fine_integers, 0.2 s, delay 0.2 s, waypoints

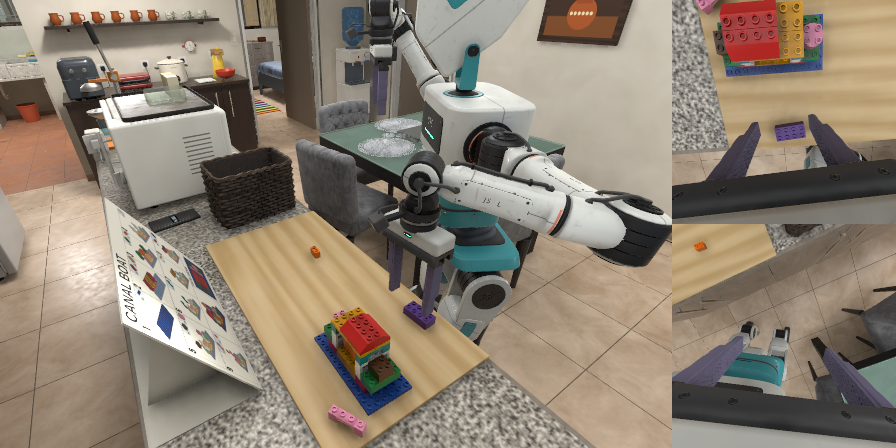R 275 -131 334, 0 0 -100, 0 -100 0, 128. L 275 452 104, 1 1 -100, 57 -82 -1, 77. Base. Camera 416 982 601, 0 -85 -52, -100 2 -3
27488,-13068,33387,-31410,-9,9,12800,27460,45173,10419,-29910,-9285,-159,7749,0,0,0

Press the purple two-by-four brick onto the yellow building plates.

27522,-13067,33276,-31405,-1,-3,12800,24449,42156,5747,-29925,-9722,-28,7749,-64,4,6
